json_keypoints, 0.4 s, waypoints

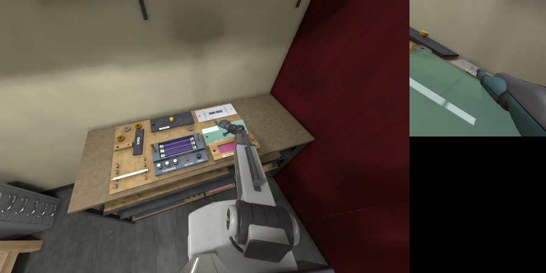R 721 -21 824, 28 30 -91, 91 21 35, 0, tips 55 100 78, 22 35 71, 6 31 67, -11 29 64, -27 35 67. Base. Camera 29 164 1658, 60 -6 -80, -9 -100 0
{"arm": {"points": [687.3, -56.6, 933.1, 712.1, -22.7, 820.2, 730.3, -18.5, 827.3], "thumb": [54.7, 100.3, 78.1], "index": [21.8, 35.2, 70.6], "middle": [5.6, 31.3, 67.2], "ring": [-10.8, 29.3, 64.0], "little": [-27.4, 35.5, 66.6]}, "base": [0.0, 0.0, 0.000]}

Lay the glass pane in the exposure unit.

{"arm": {"points": [681.4, -57.3, 925.9, 717.6, -19.7, 817.4, 735.1, -16.0, 826.3], "thumb": [55.2, 100.1, 77.8], "index": [21.7, 34.7, 61.8], "middle": [5.6, 31.2, 57.1], "ring": [-11.8, 29.8, 55.9], "little": [-27.4, 34.1, 63.1]}}
